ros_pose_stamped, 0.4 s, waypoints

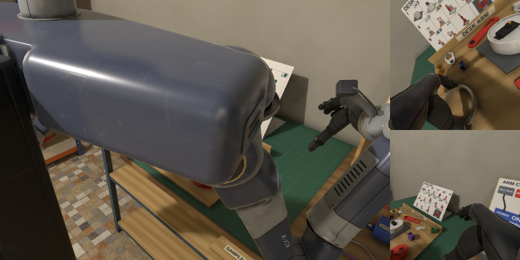R 380 -331 329, 29 53 -79, 95 -3 32, 96, tips 15 -12 123, 21 106 124, 4 106 125, -13 107 122, -28 104 102. L 560 315 30, 1 0 -100, -95 30 0, 86, tips 15 3 125, 24 -98 126, 6 -98 125, -10 -43 56, -22 -42 51. Base. Camera -221 -310 657, 76 35 -55, 43 -90 3
right_pose: {position: {x: 0.3804, y: -0.3311, z: 0.3287}, orientation: {x: -0.649, y: -0.690, z: -0.310, w: 0.081}}
right_gripper: {position: 0.0960}
right_thumb: {thumb_x: 0.0149, thumb_y: -0.0121, thumb_z: 0.1230}
right_index: {index_x: 0.0211, index_y: 0.1057, index_z: 0.1242}
right_middle: {middle_x: 0.0040, middle_y: 0.1063, middle_z: 0.1253}
right_ring: {ring_x: -0.0125, ring_y: 0.1067, ring_z: 0.1216}
right_little: {little_x: -0.0281, little_y: 0.1044, little_z: 0.1022}
left_pose: {position: {x: 0.5601, y: 0.3152, z: 0.0301}, orientation: {x: -0.593, y: 0.805, z: 0.000, w: 0.004}}
left_gripper: {position: 0.0857}
left_thumb: {thumb_x: 0.0149, thumb_y: 0.0029, thumb_z: 0.1248}
left_index: {index_x: 0.0239, index_y: -0.0979, index_z: 0.1260}
left_middle: {middle_x: 0.0064, middle_y: -0.0976, middle_z: 0.1250}
left_ring: {ring_x: -0.0101, ring_y: -0.0425, ring_z: 0.0556}
left_little: {little_x: -0.0219, little_y: -0.0419, little_z: 0.0505}
base: {forward: 0.0000, left: 0.0000, turn_left: 0.000}

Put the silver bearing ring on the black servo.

right_pose: {position: {x: 0.3803, y: -0.3309, z: 0.3287}, orientation: {x: -0.649, y: -0.690, z: -0.310, w: 0.081}}
right_thumb: {thumb_x: 0.0149, thumb_y: -0.0120, thumb_z: 0.1231}
left_pose: {position: {x: 0.5596, y: 0.2983, z: 0.0794}, orientation: {x: -0.593, y: 0.806, z: -0.001, w: 0.000}}
left_gripper: {position: 0.0707}
left_thumb: {thumb_x: 0.0149, thumb_y: -0.0103, thumb_z: 0.1264}
left_index: {index_x: 0.0237, index_y: -0.0939, index_z: 0.1267}
left_middle: {middle_x: 0.0063, middle_y: -0.0895, middle_z: 0.1251}
left_ring: {ring_x: -0.0102, ring_y: -0.0431, ring_z: 0.0555}
left_little: {little_x: -0.0213, little_y: -0.0411, little_z: 0.0508}
base: {forward: 0.0002, left: 0.0001, turn_left: 0.001}
